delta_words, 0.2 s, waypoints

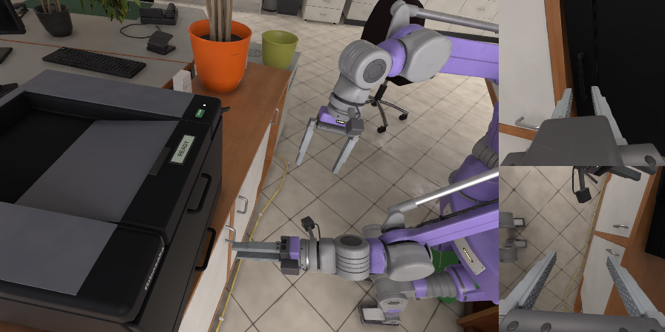R 202 427 420, -10 99 -13, -98 -8 16, 80. L 26 557 253, -94 31 15, -30 -95 5, 30. Camera 620, 6 73 68, 100 -8 0

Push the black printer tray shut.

R right 0 L right 26 up 8 near 4 tipaway 0
